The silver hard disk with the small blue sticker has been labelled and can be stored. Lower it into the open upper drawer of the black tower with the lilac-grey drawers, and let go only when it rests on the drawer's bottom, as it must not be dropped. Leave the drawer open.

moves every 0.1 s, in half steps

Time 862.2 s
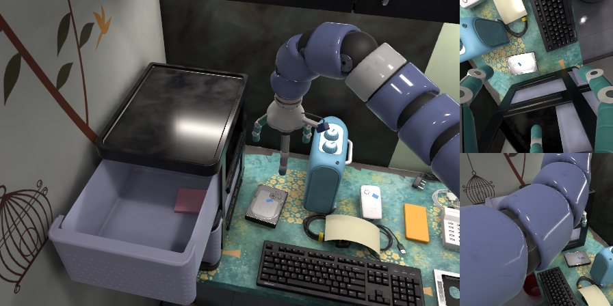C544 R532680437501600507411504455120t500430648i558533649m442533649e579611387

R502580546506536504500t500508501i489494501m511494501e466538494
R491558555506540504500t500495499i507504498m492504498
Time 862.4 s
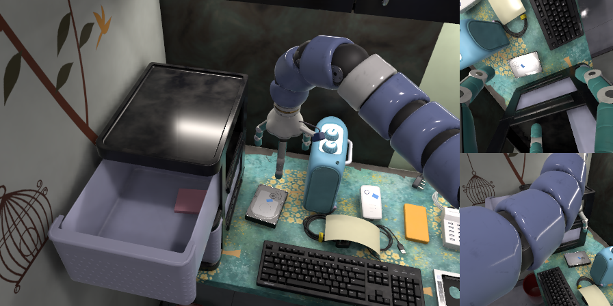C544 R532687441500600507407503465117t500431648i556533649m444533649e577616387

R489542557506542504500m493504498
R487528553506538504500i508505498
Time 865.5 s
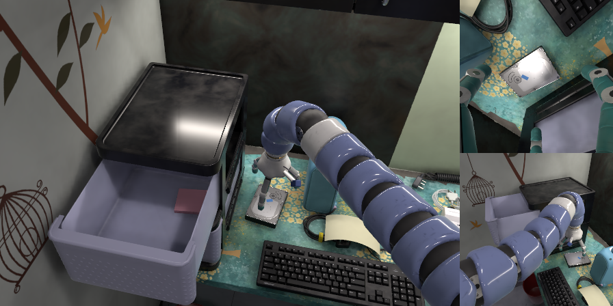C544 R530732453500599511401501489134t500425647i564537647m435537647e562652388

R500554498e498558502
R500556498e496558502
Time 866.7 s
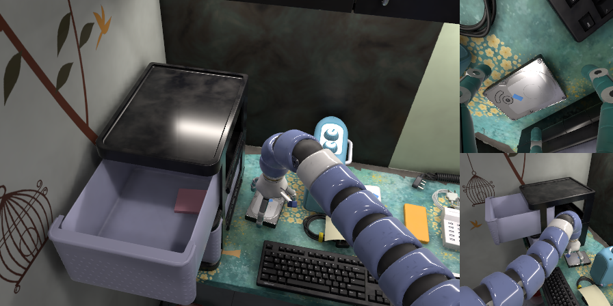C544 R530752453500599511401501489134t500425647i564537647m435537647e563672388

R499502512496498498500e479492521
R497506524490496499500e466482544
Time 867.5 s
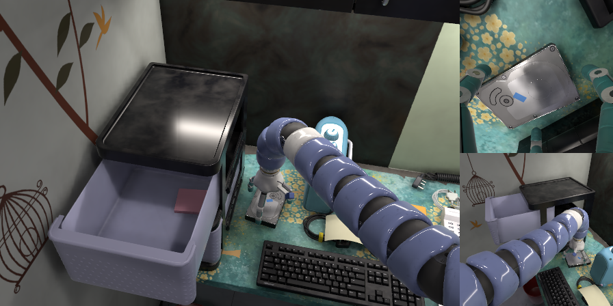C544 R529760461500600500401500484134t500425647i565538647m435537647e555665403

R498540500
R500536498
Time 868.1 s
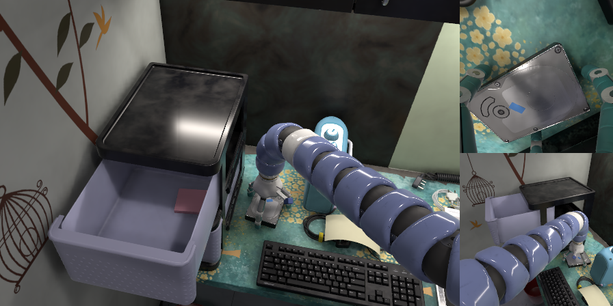C544 R529765461500600500401500484133t500426647i564537647m435537647e554666406

Rt500512500i490494500m510494500
Ri491494500m510494500
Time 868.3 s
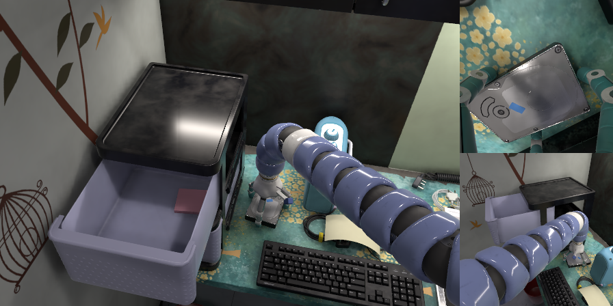C544 R529765461500600500401500484121t500432647i559534647m441534647e554666406

R500498496t500507500i491494500m510494500
R500498496t500503501i492495501m509495501
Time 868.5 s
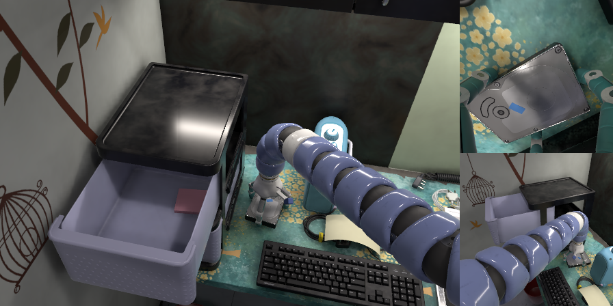C544 R529765461500600500401500484114t500434647i556532647m444533646e554666406

Rt500518502i474485500m527484500
Rt500533499i457476493m543474493
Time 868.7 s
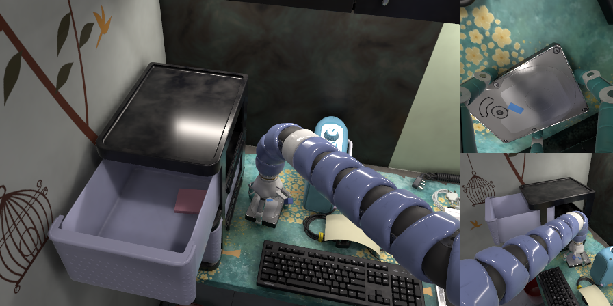C544 R529765461500600500401500484109t500434648i552529648m447533647e554666406

Rt500537498i456475491m543472491
R502494498t500536497i462479492m541470491
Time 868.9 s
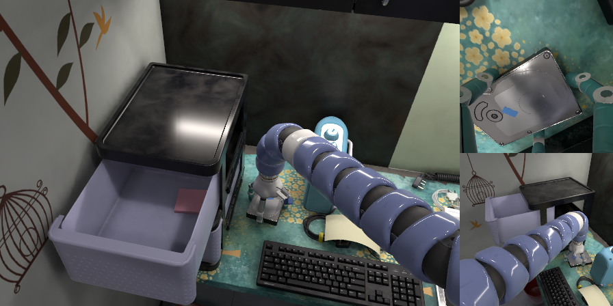C544 R529765461500600500401500484101t500436648i544524648m449535647e554666406

R500476498t500536497i469483493m540466490e494484496
R500454496t500535497i471485493m539465490e487472491
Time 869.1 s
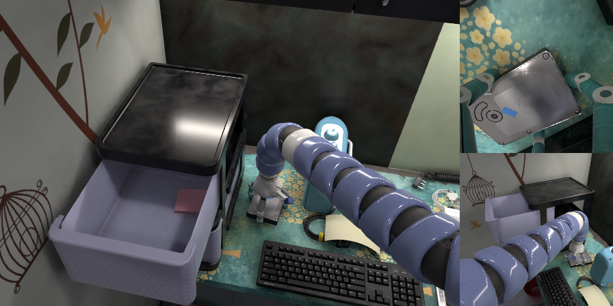C544 R529764461500600500401500484101t500436648i544524648m449535647e554665406

R500426496t500529499i475487495m534466493e485456483
R500410496t500524500i481490497m527468495e485450483
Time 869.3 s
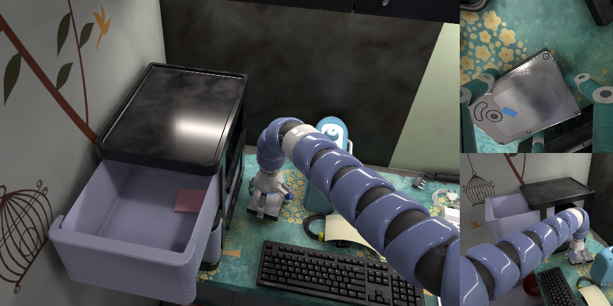C544 R529760461500600500401500484102t500436647i544525648m448534647e553662404

R500404496t500519501i488494499m521471497e487446483
R500412496t500516501i493497500m517473498
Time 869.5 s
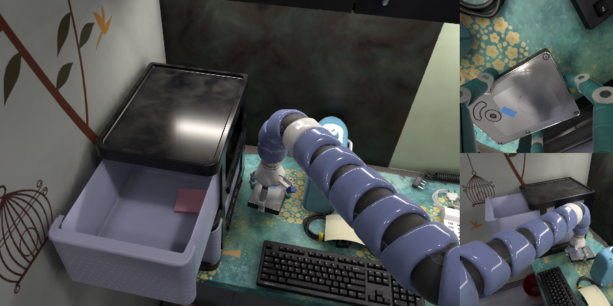C544 R529753461500600500401500484102t500435647i543525648m447533647e552657403

R498438498t499514501i497499500m514475499
Rt499513501i500500501m513477499
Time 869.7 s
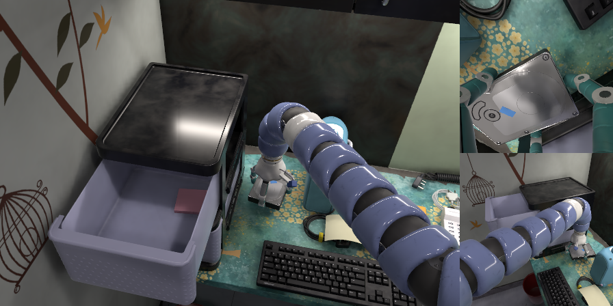C544 R529746461500600500401500484104t500433647i543525648m445531648e552654401

Rt499514501i500499500
Rt499519501i498498499m518476498
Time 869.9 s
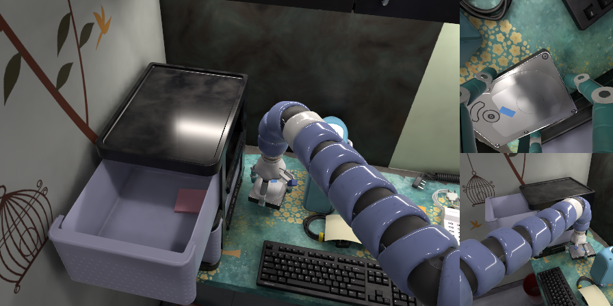C544 R529746461500600500401500484104t500433647i543525649m445530648e552654401

Rt500526501i483490497m526476497
Ri486492498m526474497
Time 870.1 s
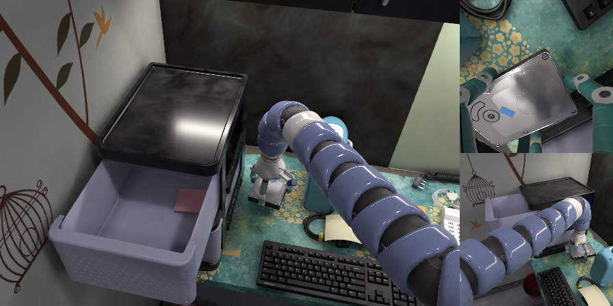C544 R529746461500600500401500484103t500433647i542524648m445530648e551654401

Rt499521501i489494499m524475497
R500492496t499518501i494496500m520477498
Rt499516501i497497500m517479499
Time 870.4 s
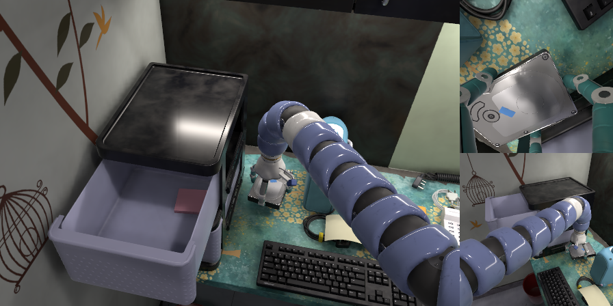C544 R529746461500600500401500484103t500433647i541524648m445530648e551653401

Rt499514501i498497500m516481499
Rt499514501i499497500m515482499
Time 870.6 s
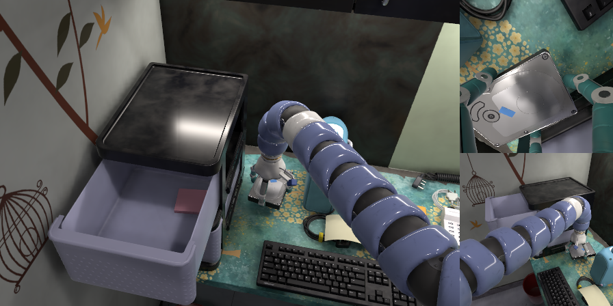C544 R529745461500600500401500484103t500433647i542524648m445530648e551653401

Rt499515502i498497500
Rt499517502i497497500m516481500
Rt499519501i496496499m517480499
R502478494502498500500t499520501i495496500m518480499
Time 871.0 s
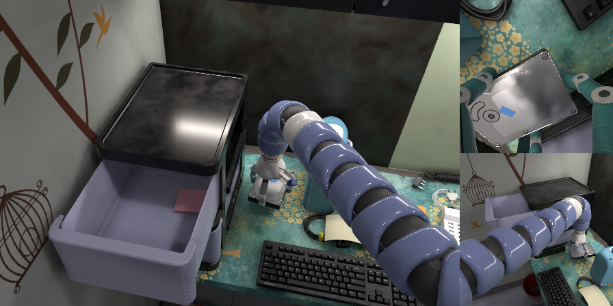C544 R529745461500600500401500484104t500433647i543524648m445530648e551653401

R503454488502496498500t499521501i493495500m519479499
R507420482500494498500t499518502i494495500
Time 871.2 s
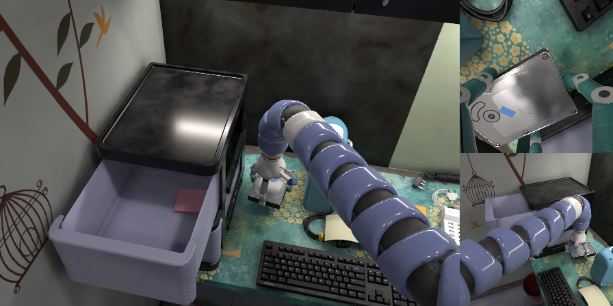C544 R529743460500600500401500483103t500433647i542524648m445531648e551652400

R509392475500492496500t499517501
R510374469500490494500t499517501
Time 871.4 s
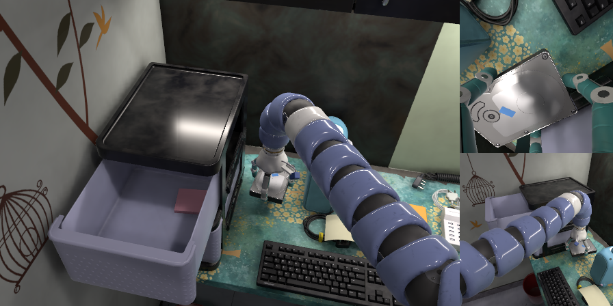C544 R530735459500600500402500481103t500433647i542523649m445531648e552649397

R508364466500488492500
R504360464499488490500
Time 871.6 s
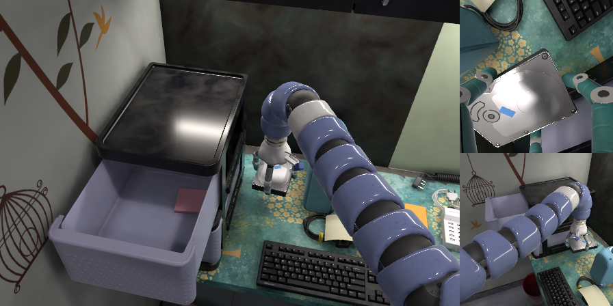C544 R531723456502600500403502478103t500433647i542523649m445531648e552645394

R502364464499486486500e479438475
R498364466501486484500e454416468
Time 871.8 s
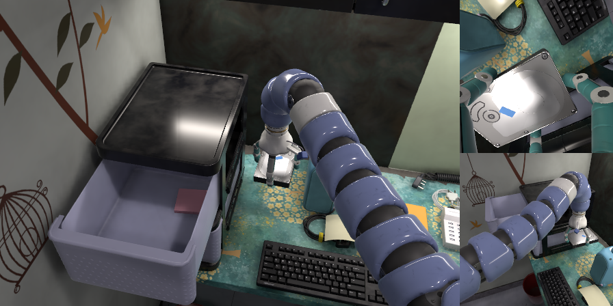C544 R531712453505600501404505474103t500433647i542523649m445531648e552640391

R494364464503484482500e434398458
R494362460505484480500t499518501i495495499m517479498e425390448
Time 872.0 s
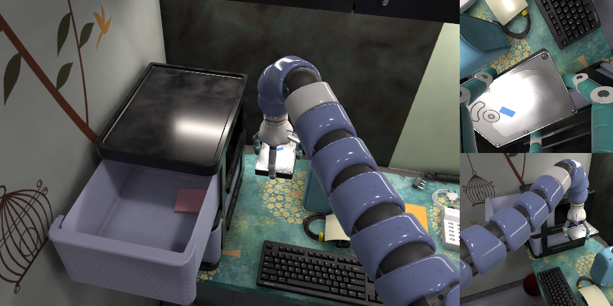C544 R531701451509600502405509470103t500433647i542523649m445531648e547632387

R494362458505482480500e429388444
R492364456505480480500e437406445
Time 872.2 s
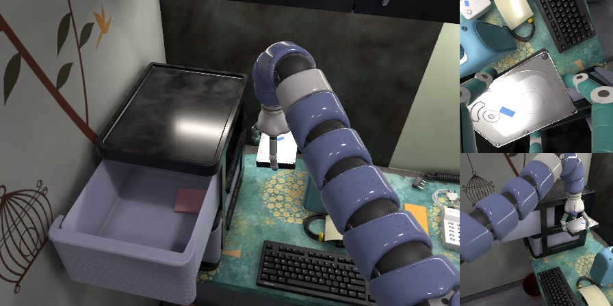C544 R530689448514599504407515466103t500433647i542523648m445531647e541622382

R492366458505476480500t499517502i496495500m517479499e445422449
R488366459505474482500t499516501i497495500m516480499
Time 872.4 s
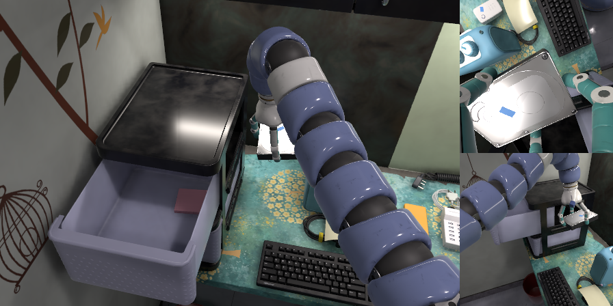C544 R530678444519598507411520460103t500433647i542523648m445531647e537615377

R484368457503470486500
R469370452501466490500
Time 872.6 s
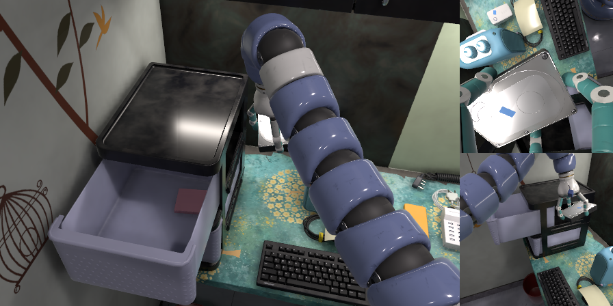C544 R529667441522597510415524453103t500433647i543523649m445531647e533609373

R449384447500460496500
R427406442500454498500
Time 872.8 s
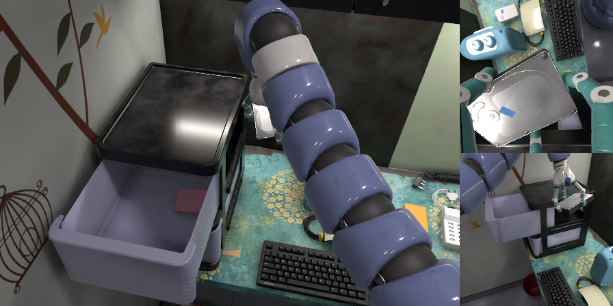C544 R525657437523597512421525444103t500433647i543522649m445531647e529601367

R408432437500452502500
R396456430500452504500
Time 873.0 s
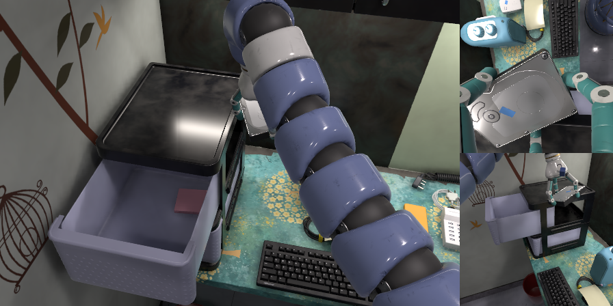C544 R518651432520597515430525433103t500433647i543522649m445531647e525596361

R390472422498452506500
R387484416496452506500
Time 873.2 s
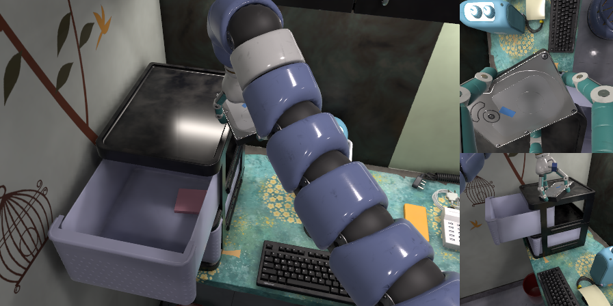C544 R511648428518597517437524426103t500433647i543522649m445531647e522595355

R389490412494454506500
R389496410494454506500
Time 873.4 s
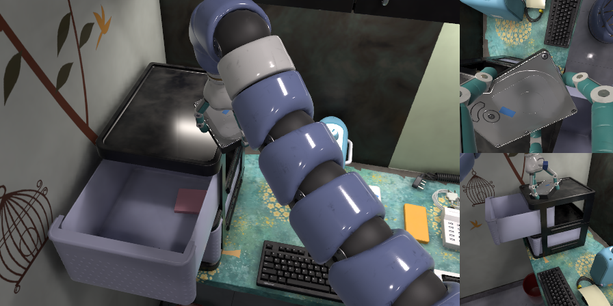C544 R499647419513598517451521416103t500433647i543522649m445531647e519594350

R391498408492456506500
R395502406492456506500
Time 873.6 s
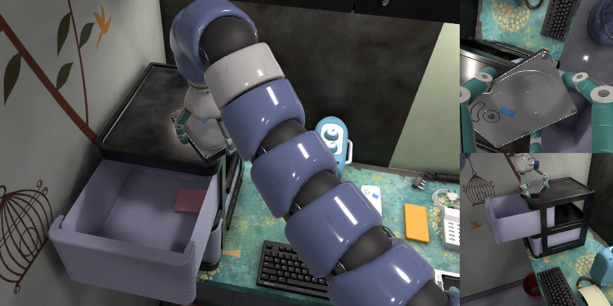C544 R490648411509598517462519409103t500433647i543522649m445531647e516594344

R397508403490456505500
R401514405490456505500
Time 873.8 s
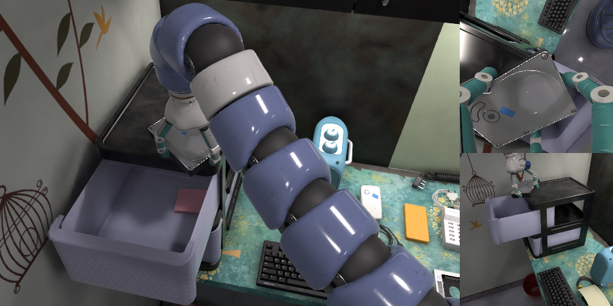C544 R481648403505599515474516405103t500433647i543522649m445531647e513593340

R401524407490456503500
R409534415490460503500
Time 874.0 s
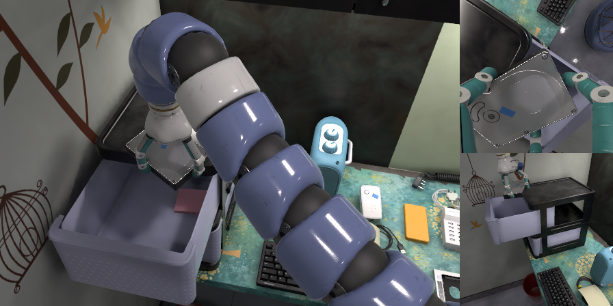C544 R474650397504599513484513402103t500433647i543522649m445531647e510593336

R426544430490466501500t500517501i495497499m515480499
R447542453490476501500e480508495
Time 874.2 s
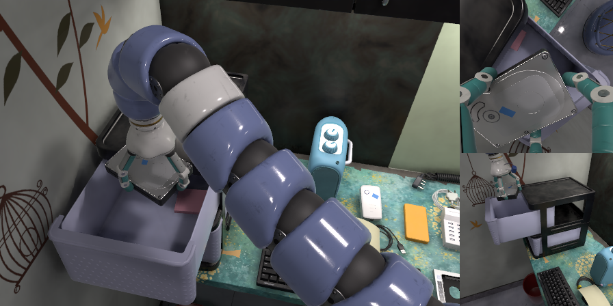C544 R466653390502599510495510401103t500433647i543522649m445531647e507593333

R471526476494486502500e488510503
Rt500515501i496497500
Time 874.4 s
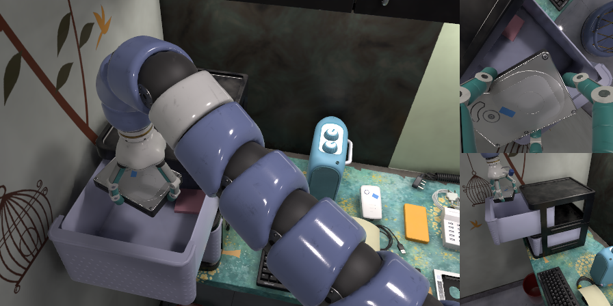C544 R461658385502600507503507400103t500433647i543523648m444531647e505594334

R500498498500498502500i497497500m515481499
hold
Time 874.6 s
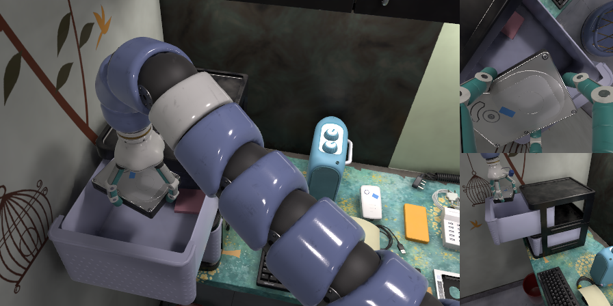C544 R460658385501600507504507400103t500433647i543523648m444531647e505594334

R504498498m514481500
R502504498
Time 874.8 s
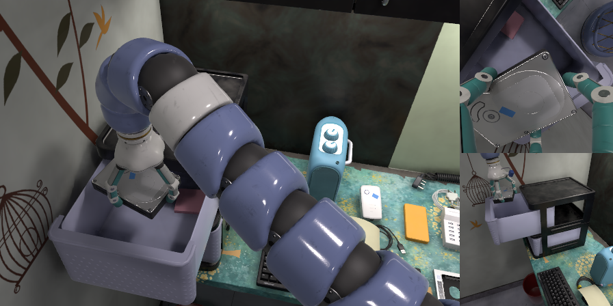C544 R460658385501600507504507400104t500433647i543523648m444531647e505594334

R496524500498498500500t500516501
R490550501494494500500t500519501i495496500m516480499
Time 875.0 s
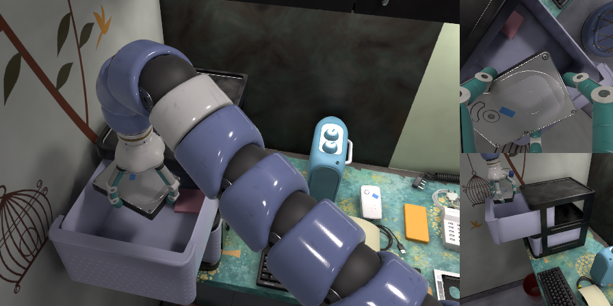C544 R460660385501600507505507400104t500433647i543523648m444531647e505595334

R486578505492492498500i494495500m517480499
R486598503490492499500
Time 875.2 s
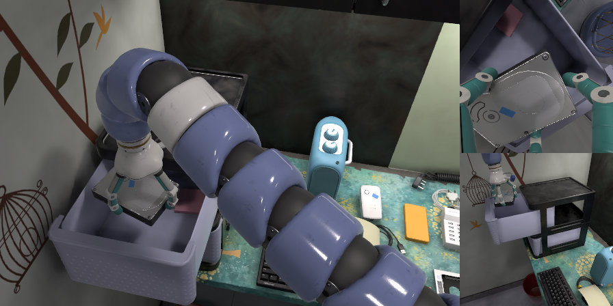C544 R459666386502600504507504400103t500434647i543523649m444531647e504596337

R490614501490492499500t500517501
R498624498490494499500
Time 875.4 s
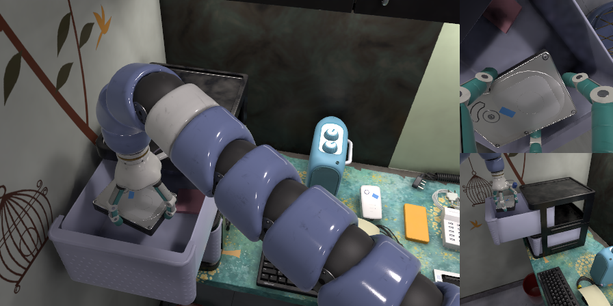C544 R458673386503600502509502400103t500433647i542523649m444531647e503599340

R502628500i495496499m516480499
R502624498496498500500
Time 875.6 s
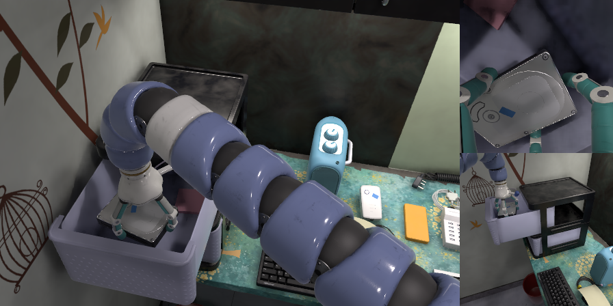C544 R457687386505600498511498401103t500433647i542523649m444531647e503604343

R502614498t500515501i497497499m516481499
R504600498t500514502i498497500m515482500e499564512
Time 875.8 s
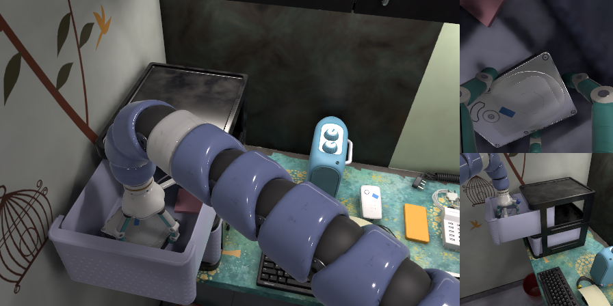C544 R458698386506600497512497401103t500433647i542523648m444531647e502609345

R500576500
R500554498t500518501i495496500m516481499e502570498
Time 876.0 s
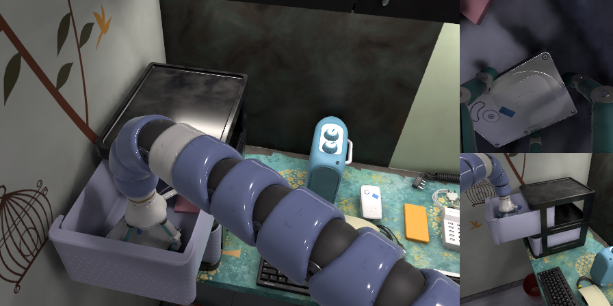C544 R458706386505600497512497401104t500433647i543522648m444530647e502615346

R500534498t500521501i492495499m519480499
R502524498i491494499m520479499
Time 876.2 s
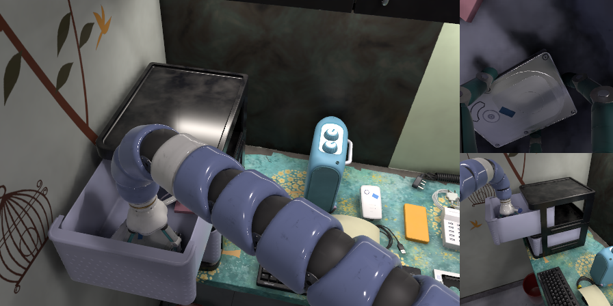C544 R458710386505600497511497401103t500434647i542523649m444531647e502620346

R500514498t500519501i492494499
R502512498t500516501i494495500m518480499
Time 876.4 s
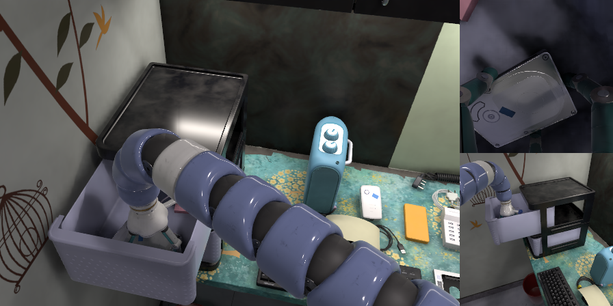C544 R458711386505600497511497401103t500434647i542522648m444531647e502622346

R502506498t500515501i496496500m517481499
Rt500514501i497497500m515481499
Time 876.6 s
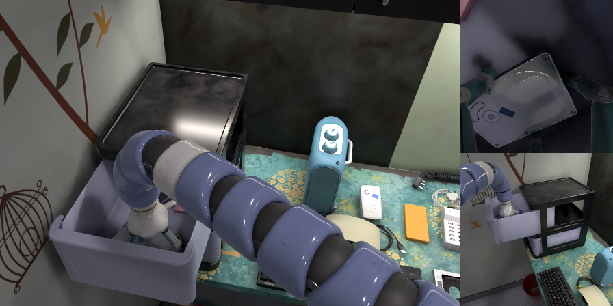C544 R458712386504600498511497401103t500433647i542522649m444531647e502622345

Ri497498500m515482500
Rt500517502i496497500m516481500
hold
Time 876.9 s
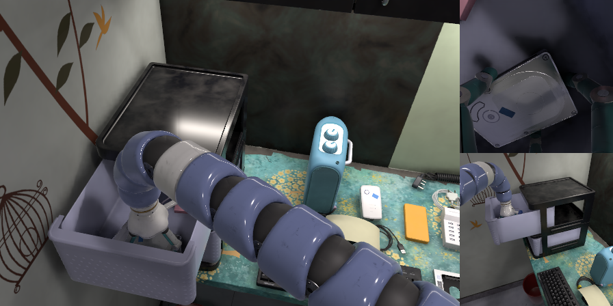C544 R457712386504600498511497401103t500433647i543522649m444531647e502622345

R502506498t500510502i497498500m510490501
Rt500502500i499500500m502498500
Rt500498500i502501500m498501500
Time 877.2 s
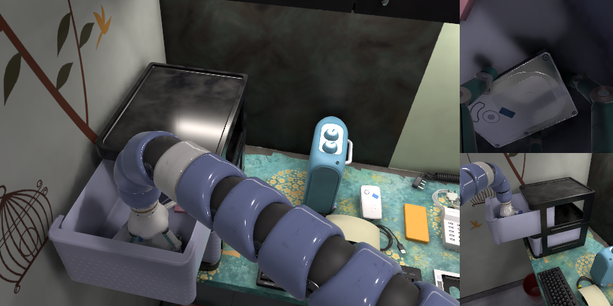C544 R458712386504600498511498401105t500433647i543523649m444532647e502622345

Rt500496499i503502500m497501500
Rt500494499i510506499m493503500
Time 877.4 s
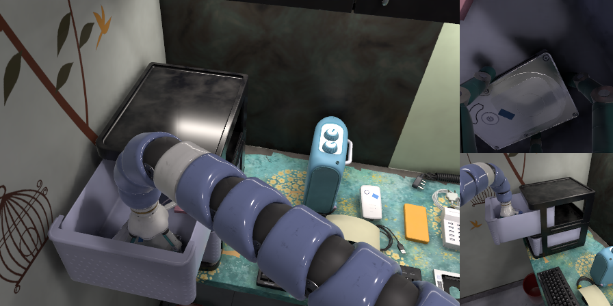C544 R457713386504600498511497401108t500430647i544523649m442532647e502622345

Rt500489499i519512499m488507500
Rt500496500i517511498m488508499
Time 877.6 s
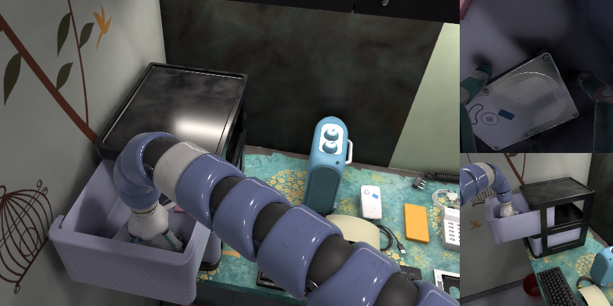C544 R457713386504600498511497401117t500427647i550526649m438534647e502622345

Rt500501500m497503499
Rt500505500i503503499m505498500
